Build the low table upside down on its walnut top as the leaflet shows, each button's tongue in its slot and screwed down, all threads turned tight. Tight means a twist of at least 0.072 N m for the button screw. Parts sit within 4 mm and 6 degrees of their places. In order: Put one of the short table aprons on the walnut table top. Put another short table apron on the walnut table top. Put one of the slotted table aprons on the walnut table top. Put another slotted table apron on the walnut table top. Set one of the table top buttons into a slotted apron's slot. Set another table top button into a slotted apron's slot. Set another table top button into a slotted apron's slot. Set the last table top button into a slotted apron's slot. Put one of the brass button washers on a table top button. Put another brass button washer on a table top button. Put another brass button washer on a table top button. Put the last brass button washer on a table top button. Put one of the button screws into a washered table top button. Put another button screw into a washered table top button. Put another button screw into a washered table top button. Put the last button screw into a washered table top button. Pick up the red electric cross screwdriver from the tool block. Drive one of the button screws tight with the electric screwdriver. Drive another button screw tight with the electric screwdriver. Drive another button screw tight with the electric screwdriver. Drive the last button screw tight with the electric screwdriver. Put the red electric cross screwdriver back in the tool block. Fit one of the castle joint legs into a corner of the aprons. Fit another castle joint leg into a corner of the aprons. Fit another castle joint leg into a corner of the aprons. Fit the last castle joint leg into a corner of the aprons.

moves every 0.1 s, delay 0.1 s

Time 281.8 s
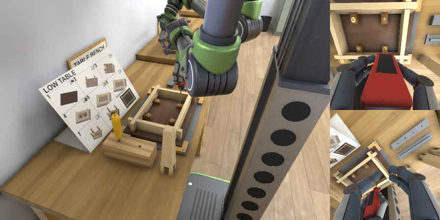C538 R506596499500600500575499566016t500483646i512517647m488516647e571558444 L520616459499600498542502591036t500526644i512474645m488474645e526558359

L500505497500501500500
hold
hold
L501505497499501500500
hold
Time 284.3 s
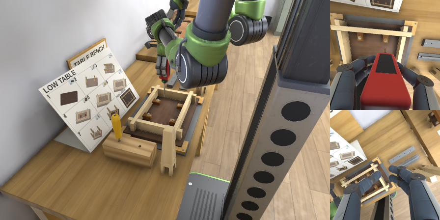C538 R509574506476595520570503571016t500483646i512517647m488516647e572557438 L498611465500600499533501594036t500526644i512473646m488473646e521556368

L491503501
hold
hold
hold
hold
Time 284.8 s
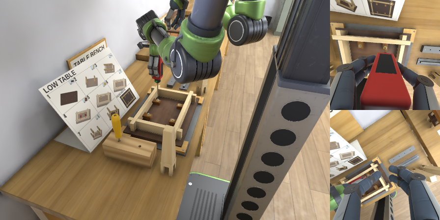C538 R510574506476595520570503571016t500483646i512517647m488516647e572557438 L493612467500600499534501594036t500526644i512473646m488473646e519555371

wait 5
R501499498
hold
hold
L502501500
L502504500
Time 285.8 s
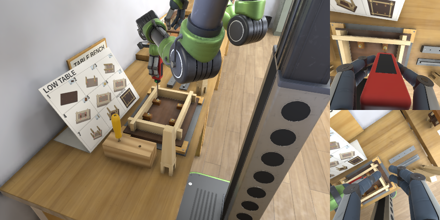C538 R510574506476595520570503571016t500483646i512517647m488516647e572557438 L492612467500600499534501594036t500526644i512473646m488473646e519555371

L502505500
L501504499
L501503499
L501502499
L501501499
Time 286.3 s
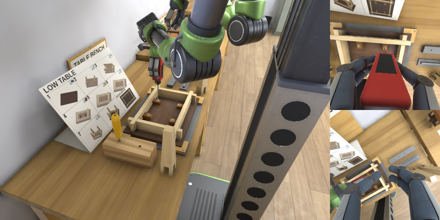C538 R510574506476595520570503571016t500483646i512517647m488516647e572557438 L493615468500600499534501594036t500526644i512473646m488473646e519555371

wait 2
L501502498
L501504498
L501506498500501500500
L501507498
L500507498500501500500
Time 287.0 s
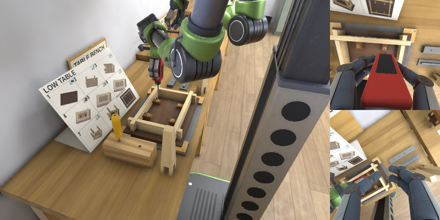C538 R510574506476595520570503571016t500483646i512517647m488516647e572557438 L493615468499600499535501594036t500526644i512473645m488474645e519555371

L500507498500501500500
hold
L501507497500501500500
R500499499
L501506497500502500500
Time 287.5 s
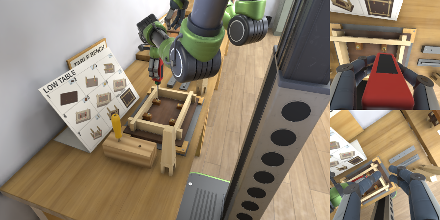C538 R510574506476595520570503571016t500483646i512517647m488516647e572557438 L493616468499600500536501593036t500526644i512474645m488474645e519555372

L501506497
hold
hold
L501506497500501500500
hold
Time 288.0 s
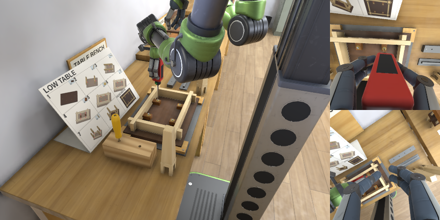C538 R510573506476595520570503571016t500483646i512517647m488516647e572557438 L493616468499600500537501593036t500526644i512474645m488474645e519555372

L501506497500502500500
hold
hold
L500506498500501499500
hold
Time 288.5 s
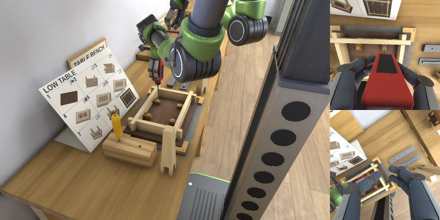C538 R510573506476595520570503571016t500483646i512517647m488516647e572557438 L493616468499600500539501592036t500526644i512474645m488474645e519555372

hold
L501506497499501500500
L501506497499502500500
hold
hold
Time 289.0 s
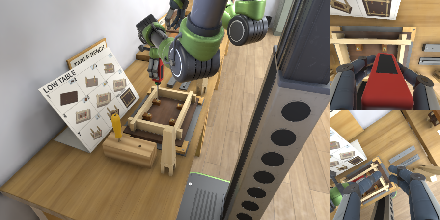C538 R510573506476595520570503571016t500483646i512517647m488516647e572557438 L493616468499600500540501592036t500526644i512474645m488474645e518555372

L501506497500501500500
hold
L501505497500501500500
hold
L501505497500502500500
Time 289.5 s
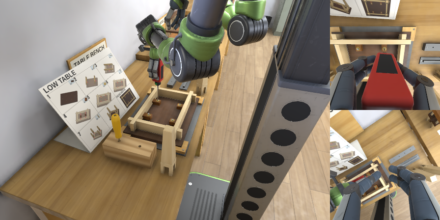C538 R510573506476595520570503571016t500483646i512517647m488516647e572557438 L493616468499600500541501591036t500526644i512474645m488474645e518555372

hold
hold
hold
L501505498500501499500
hold
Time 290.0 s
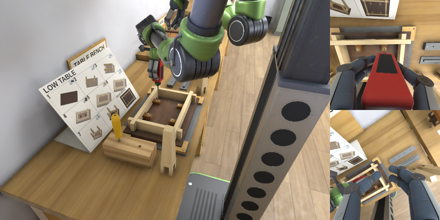C538 R510573506476595520570503571016t500483646i512517647m488516647e572557438 L493616468499600500543501590036t500526644i512474645m488474645e518555372

L501505498500502500500
hold
hold
L500499500500500500500
hold
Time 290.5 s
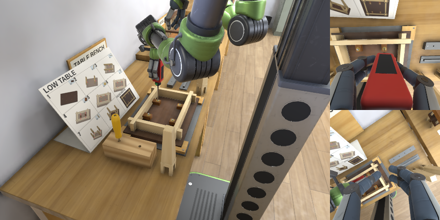C538 R510573506476595520570503571016t500483646i512517647m488516647e572557438 L493617468499600500543501590036t500526644i512473645m488474645e518555372

hold
hold
hold
L500499500500497500500
L501498499501492500500
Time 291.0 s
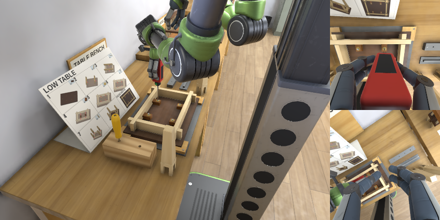C538 R510573506476595520570503571016t500483646i512517647m488516647e572557438 L493616468499600500542501591036t500526644i512473646m488474645e518555372

L501497499501491500500
L501495499501493500500
L501490499500496500500
L500487498
L499488492
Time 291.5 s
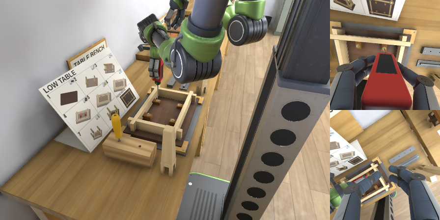C538 R510573506476595520570503571016t500483646i512517647m488516647e572557438 L493615468499600500532500595036t500527644i512474646m488474645e519555371

L495491484
L490493469500501500500
L485493456
L483493446500501499500
L482494443500501499500
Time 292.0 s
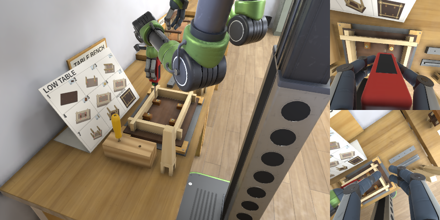C538 R510574506476595520570503571016t500483646i512517647m488516647e572557438 L489611457499600500533500594036t500527644i512474646m488474645e521557364

L484497449
L487501459
L492504474500501500500
L496505486
L499503494
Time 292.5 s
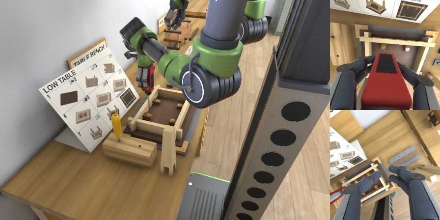C538 R510573506476595520570503571016t500483646i512517647m488516647e572557438 L483612440500600501534499594036t500527644i512474646m488474645e525558352

L500501497499500500500
hold
L501499499
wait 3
L501501500
L501503500
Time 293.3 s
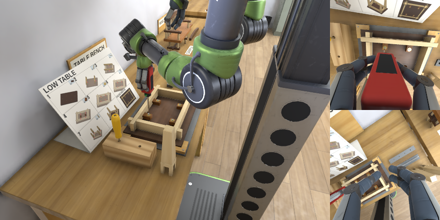C538 R510573506476595520570503571016t500483646i512517647m488516647e572557438 L483613439501600500534500594036t500527644i512474646m488474645e526558351

L501504500
L501504500
L501503499
L501502499
L501501499
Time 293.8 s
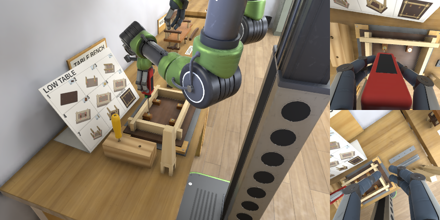C538 R510573506476595520570503571016t500483646i512517647m488516647e572557438 L483615439501600500534500594036t500527644i512474646m488474645e526558352

hold
hold
hold
L500502499
L500504499500501500500
L501506499
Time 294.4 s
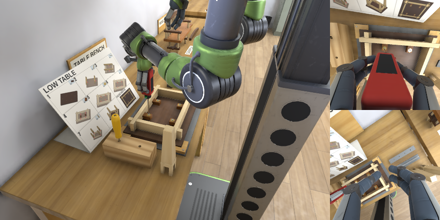C538 R510573506476595520570503571016t500483646i512517647m488516647e572557438 L483615439500600500534500594036t500526644i512473645m488474645e526558352

L501507499
L501506498500501500500
L501506498
hold
L501506498500501500500
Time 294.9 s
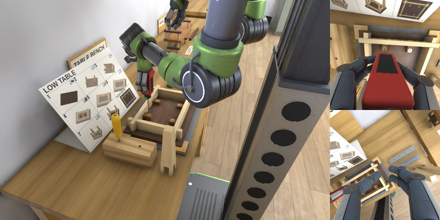C538 R510573506476595520570503571016t500483646i512517647m488516647e572557438 L483616439500600500535500594036t500527644i512474645m488474645e525558352

L501506498500502500500
hold
hold
L502506498500501499500
hold
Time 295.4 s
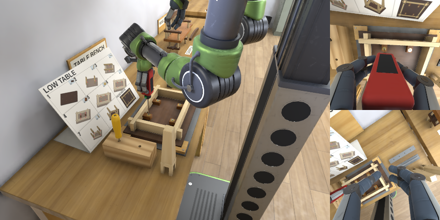C538 R510573506476595520570503571016t500483646i512517647m488516647e572557438 L482616439500600500537500593036t500527644i512474645m488474645e525558352

L501506498500501499500
L501506498500501500500
L501506498500502500500
hold
hold
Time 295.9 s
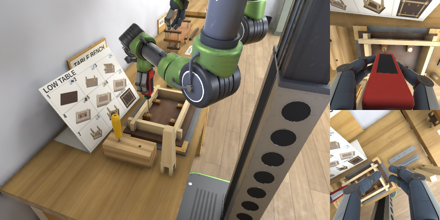C538 R510573506476595520570503571016t500483646i512517647m488516647e572557438 L483616439500600500538500592036t500527644i512474645m488474645e525558352

hold
L501506498500501500500
hold
hold
L501505498500501499500
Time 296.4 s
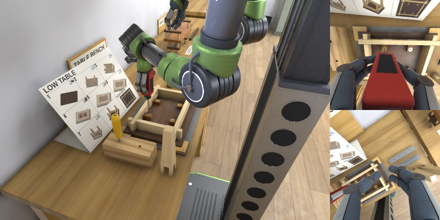C538 R510573506476595520570503571016t500483646i512517647m488516647e572557438 L482616439500600500540500592036t500527644i512474645m488474645e525558352

L501505498500502499500
hold
hold
L502505498499501500500
hold
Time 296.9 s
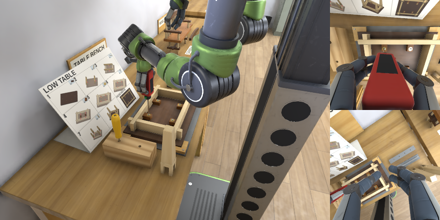C538 R510573506476595520570503571016t500483646i512517647m488516647e572557438 L482616439501600500541499591036t500527644i512474645m488474645e525558353

L502505498500502500500
L501505498
hold
hold
L500499500500500500500
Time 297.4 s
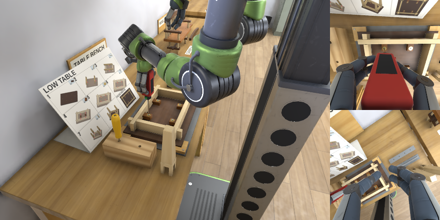C538 R510573506476595520570503571016t500483646i512517647m488516647e572557438 L483617439500600500542500591036t500527644i512473645m488474645e525558353

hold
hold
hold
hold
L500499500500497500500
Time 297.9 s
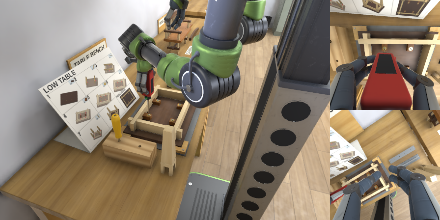C538 R510573506476595520570503571016t500483646i512517647m488516647e572557438 L483616439501600500540500592036t500526644i512473645m488474645e525558352

L501498500500493500500
L501497500500492500500
L501495500501493500500
L501490499
L501486497
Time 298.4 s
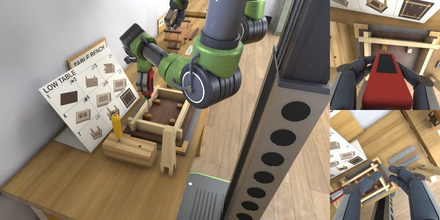C538 R509573506476595520570503571016t500483646i512517647m488516647e572557438 L483616439501600500532500595036t500527644i512474645m488474645e526558352

L501485491
L500485483
L499481469
L498475456
L498471444
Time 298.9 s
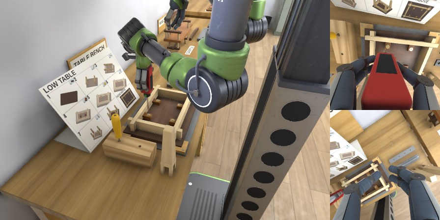C538 R510574506476595520570503571016t500483646i512517647m488516647e572557438 L482609433501600501531499595036t500527644i512474645m488474645e528558348

L498470439499501500500
L497476436
L496485435499502501500
L494497433
L493507434500502500500
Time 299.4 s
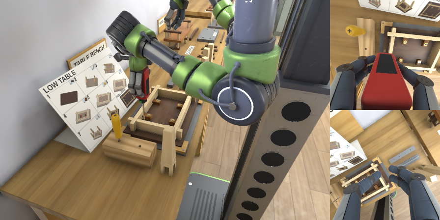C538 R510573506476595520570503571016t500483646i512517647m488516647e572557438 L480600407500600501532499595036t500527644i512474645m488474646e540557338

L493514441500502500500
L494517452
L497517468499502500500
L499514482
L500509492
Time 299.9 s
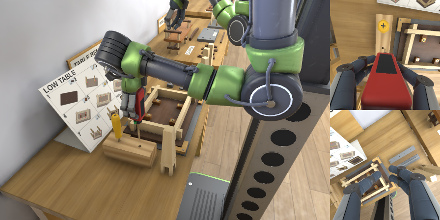C538 R510573506476595520570503571016t500483646i512517647m488516647e572557438 L478606386500600501535499594036t500527644i512474645m488474646e552555339

hold
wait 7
L500499500
hold
hold
L501499500
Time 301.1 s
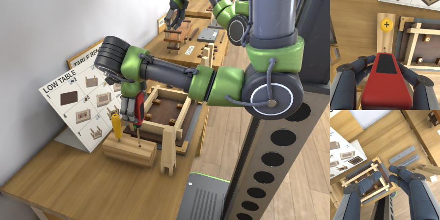C538 R510573506476595520570503571016t500483646i512517647m488516647e572557438 L477608385500600501535499594036t500527644i512474645m488474646e552555340

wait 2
L501501499500498500500
L501503499500497499500
L502505499
L501507500
L501511500
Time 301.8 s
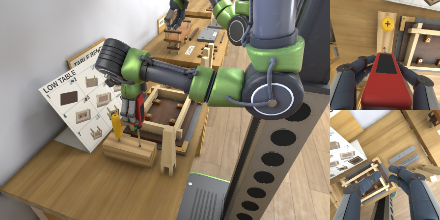C538 R510573506476595520570503571016t500483646i512517647m488516647e572557438 L478609385501600501533499595036t500527644i512474645m488474646e553555340

L501514500
L501519499
L501523499
L502529499
L503537498499500500500t500476492i500519496m500518496
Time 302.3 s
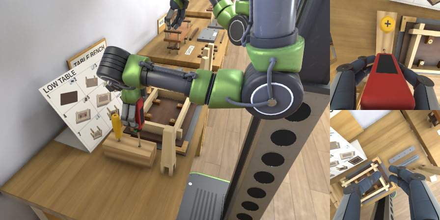C538 R510573506476595520570503571016t500483646i512517647m488516647e572557438 L477613386500600501532499595036t500527644i512474645m488474644e552554340

L503538498499500499500
L499519500
L500509500i500521494m500521494
L502505500
hold
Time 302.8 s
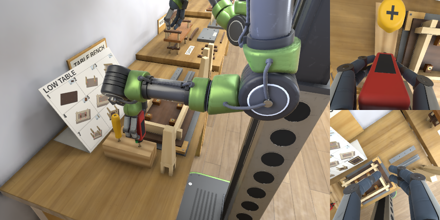C538 R509573506476595520570503571016t500483646i512517647m488516647e572557438 L477625385501600500532500595036t500526644i512473646m488473646e552555340

hold
hold
hold
Lt500482494i500516495m500516495
Lt500494499i500506499m500506499
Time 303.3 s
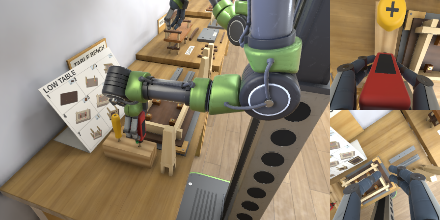C538 R510573506476595520570503571016t500483646i512517647m488516647e572557438 L478626385501600500532500595036t500526644i512473646m488473646e552555340

L501499500t500501500i500499500m500499500
Lt500502500i500498500m500498500
Lt500502500i500497500m500497500
Lt500503500i500496500m500496500
Lt500508500i500493500m500493500
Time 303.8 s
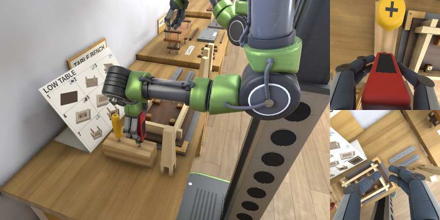C538 R510573506476595520570503571016t500483646i512517647m488516647e572557438 L478626385501600500532500595042t500529645i512470646m488470647e552555340

hold
Lt500506500
hold
Lt500502501
L501496499i500499500m500499500
L501490499
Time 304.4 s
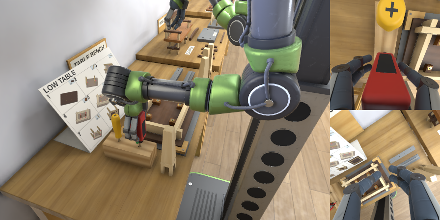C538 R510573506476595520570503571016t500483646i512517647m488516647e572557438 L478626385501600500532500595057t500538645i512464646m488464647e552555340

L500478499
L500466500
L500455500
L501451500
L501455500
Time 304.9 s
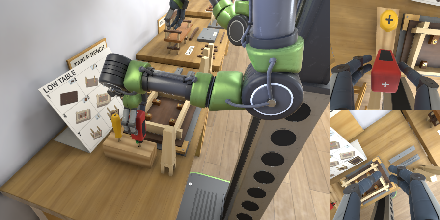C538 R510573506476595520570503571016t500483646i512517647m488516647e572557438 L478616385501600500532500595058t500538646i512463646m488463646e553554340

L501465499
L500478499
hold
hold
hold
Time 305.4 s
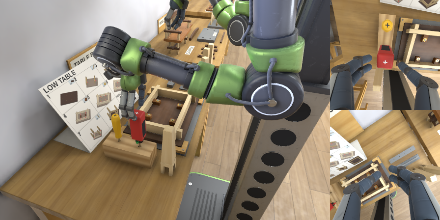C538 R510573506476595520570503571016t500483646i512517647m488516647e572557438 L478602385501600500532500595058t500538646i512463646m488463646e553555340

L501500500
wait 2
L501491499t500495500i500505500m500505500
L501481498
L502473496500501501500t500495500i500505500m500505500
L503471494t500493499i500504500m500505500
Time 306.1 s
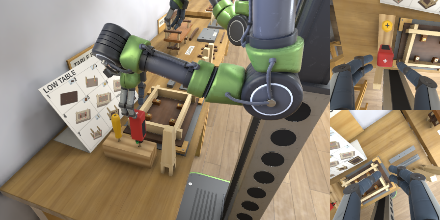C538 R510573506476595520570503571016t500483646i512517647m488516647e572557438 L478600385501600500532500595052t500535646i512466646m488466647e552555340

L503478494500501501500t500498500i500502500m500502500
hold
hold
Lt500501500
hold
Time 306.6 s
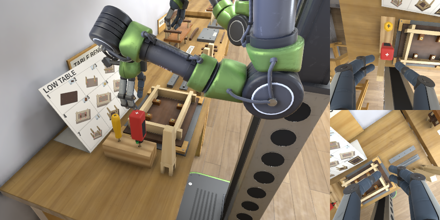C538 R510573506476595520570503571016t500483646i512517647m488516647e572557438 L478592383500600500533500594046t500532646i512469647m488470647e553555340

hold
B496500500
B484500500
B468500500
B455499501
B451499501
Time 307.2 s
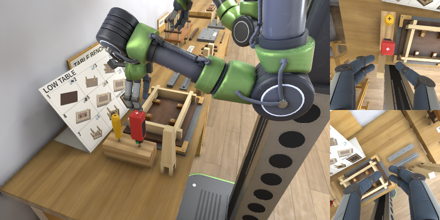C538 R516574503477595520570502571016t500483646i512517647m488516647e578557435 L485592381501600500533500594046t500532646i512469647m488470647e559554338

B456499500
B468500500
B486500500
hold
hold
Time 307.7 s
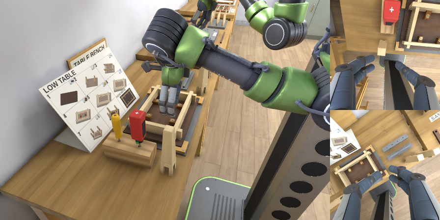C538 R537573497475595520570503571016t500483646i512517647m488516647e597557430 L505591374499600500533500594046t500532646i512469647m488470647e577555332

hold
hold
hold
hold
hold
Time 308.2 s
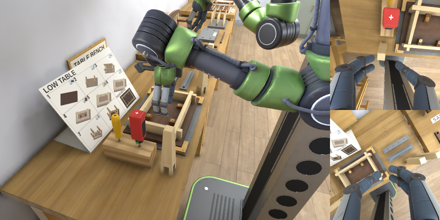C538 R534573498476595520570503571016t500483646i512517647m488516647e596557430 L503592375500600500533500594046t500532646i512469647m488470647e577554332

hold
hold
hold
hold
hold
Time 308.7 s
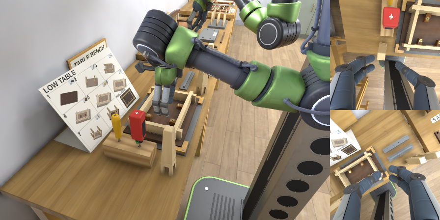C538 R533574498476595520570503571016t500483646i512517647m488516647e596557430 L502592375500600500533500594046t500532646i512469647m488470647e577555332

L505510494499501501500
L506521490498502501500
L506530489497502501500
L505529491
L504521494498501501500
